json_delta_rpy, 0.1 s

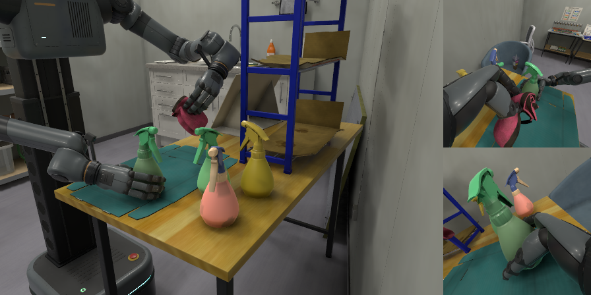R 510 -32 43, 21 90 -38, 98 -21 3, 89, tips 14 -10 123, 28 94 125, 6 98 125, -17 95 121. L 505 137 215, -44 -47 -76, -73 68 1, 5, tips 9 -27 123, 23 -46 123, 6 -51 126, -12 -46 120. Base. Camera 1148 -534 413, -58 75 -34, 79 61 -1

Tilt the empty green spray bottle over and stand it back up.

{"right": {"grip": 1.00, "thumb": {"thumb_x": 1.9, "thumb_y": -6.0, "thumb_z": -2.3}, "index": {"index_x": 1.1, "index_y": 10.9, "index_z": -0.9}, "middle": {"middle_x": 0.0, "middle_y": 7.4, "middle_z": 0.0}, "ring": {"ring_x": -1.1, "ring_y": 6.7, "ring_z": 0.0}}, "left": {"grip": 0.00}}
